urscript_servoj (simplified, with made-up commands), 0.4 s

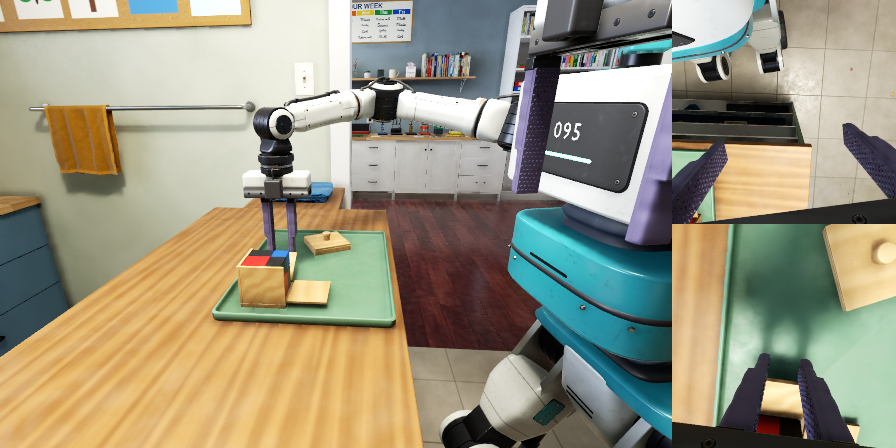R joints 104 39 -110 79 102 -82 -43, 545 -260 52, 0 0 -100, -98 18 0, 32. L joints 124 47 -75 124 -46 107 -93, 262 172 269, 0 0 -100, 0 100 0, 128. Torso joints 290. Base. Camera 492 442 350, -9 -94 -33, -100 9 -1
right: servoj([1.8149, 0.6868, -1.9129, 1.3846, 1.7873, -1.4282, -0.7419])
right: rq_move(191)
left: servoj([2.1725, 0.8155, -1.3118, 2.1602, -0.8079, 1.8663, -1.6208])
left: rq_move(0)
set_torso([0.290])
set_base([0.000, 0.000, 0.0000])

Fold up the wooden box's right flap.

right: servoj([1.8387, 0.6152, -1.8747, 1.3450, 1.8141, -1.4798, -0.7078])
set_base([0.000, 0.000, 0.0001])
